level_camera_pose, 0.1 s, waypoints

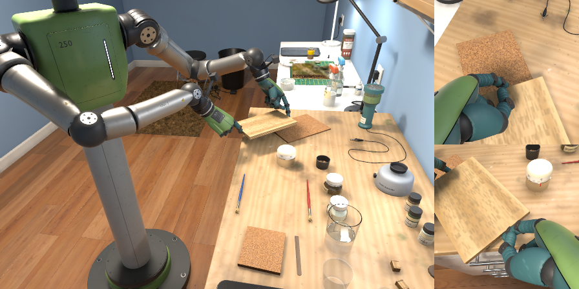R 8 561 985, 9 77 63, 82 30 -49, 0, tips 33 78 94, 28 97 125, 5 41 64, -10 38 59, -22 37 54. L 190 542 1049, -13 79 -59, -83 -42 -37, 0, tips 33 -78 94, 31 -109 121, 5 -41 64, -10 -38 59, -22 -38 54. Camera 635, -3 54 84, 100 5 0
R502640496509577563582530451000t500500500i500500500m500500500r500500500l500500500 L547636512487579441417458463000t500500500i500500500m500500500r500500500l500500500

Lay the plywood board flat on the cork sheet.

R502652498510577563582530451000t500500501i506517495m500500501l500500501 L547648512486580441417458463000i496512504m500501501r501500500l501500500
